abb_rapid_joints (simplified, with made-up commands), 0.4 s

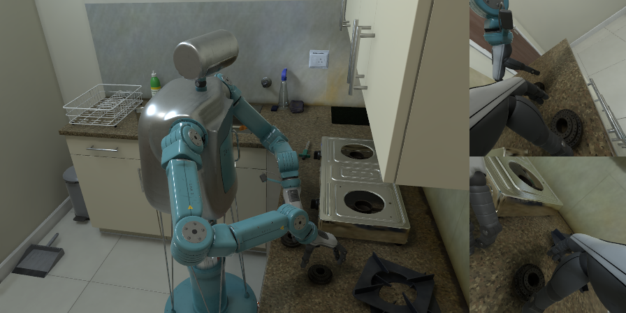R joints 39 66 -51 113 51 -51 25, 463 -298 929, 0 0 -100, 93 36 0, 94, tips 15 -8 124, 21 102 125, 4 101 125. L joints 51 -1 -71 93 38 -70 11, 367 -159 929, 0 0 -100, -36 93 0, 94, tips 15 8 124, 21 -101 125, 4 -101 125. Torso joints 368. Base. Camera 388 -1130 1762, -18 85 -50, 98 18 -4
T_ROB_R: MoveAbsJ [38.9,66.2,-51.1,112.9,51.2,-50.7,25.4], v10, fine, tool0;
T_ROB_R: g_MoveTo 94.4;
T_ROB_R: Set_thumb [15.2,-8.0,124.3];
T_ROB_R: Set_index [20.7,101.8,125.3];
T_ROB_R: Set_middle [3.9,101.1,125.1];
T_ROB_L: MoveAbsJ [51.0,-0.7,-71.3,93.2,38.1,-69.8,11.0], v10, fine, tool0;
T_ROB_L: g_MoveTo 94.2;
T_ROB_L: Set_thumb [15.0,7.9,124.2];
T_ROB_L: Set_index [20.8,-101.5,125.4];
T_ROB_L: Set_middle [3.8,-101.1,125.5];
Set_torso [368.3];
Set_base [0.0,0.0,0.0];

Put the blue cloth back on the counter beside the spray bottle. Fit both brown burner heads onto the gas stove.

T_ROB_R: MoveAbsJ [37.2,64.9,-51.9,110.9,49.2,-48.5,25.3], v50, fine, tool0;
T_ROB_R: g_MoveTo 86.0;
T_ROB_R: Set_thumb [15.2,-3.0,124.3];
T_ROB_R: Set_index [20.6,96.8,125.3];
T_ROB_R: Set_middle [3.9,96.1,125.1];
T_ROB_L: MoveAbsJ [49.6,-0.2,-72.2,91.2,37.7,-66.9,9.3], v50, fine, tool0;
T_ROB_L: g_MoveTo 85.6;
T_ROB_L: Set_thumb [15.0,2.9,124.2];
T_ROB_L: Set_index [20.8,-96.5,125.4];
T_ROB_L: Set_middle [3.8,-96.1,125.5];
